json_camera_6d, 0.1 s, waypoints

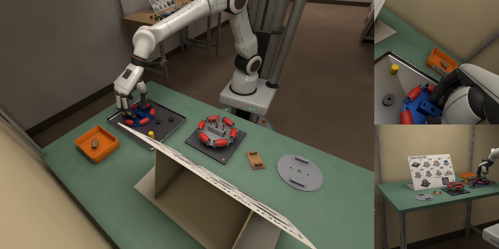R -223 -66 805, 6 71 71, -68 54 -49, 34, tips 22 39 177, 33 94 178, 9 94 178, -14 57 94, -30 55 85. Camera 555, -5 -71 -71
{"arm": {"position": [-0.223, -0.066, 0.805], "rotation": [0.727, 0.456, -0.514, -0.684, 0.541, -0.488], "gripper": 0.034, "thumb": [0.022, 0.039, 0.177], "index": [0.033, 0.094, 0.178], "middle": [0.009, 0.094, 0.178], "ring": [-0.014, 0.057, 0.094], "little": [-0.030, 0.055, 0.085]}}

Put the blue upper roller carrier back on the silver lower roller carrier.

{"arm": {"position": [-0.222, -0.058, 0.814], "rotation": [0.732, 0.452, -0.510, -0.679, 0.542, -0.496], "gripper": 0.034, "thumb": [0.021, 0.039, 0.176], "index": [0.033, 0.094, 0.178], "middle": [0.009, 0.094, 0.178], "ring": [-0.014, 0.057, 0.094], "little": [-0.030, 0.055, 0.085]}}
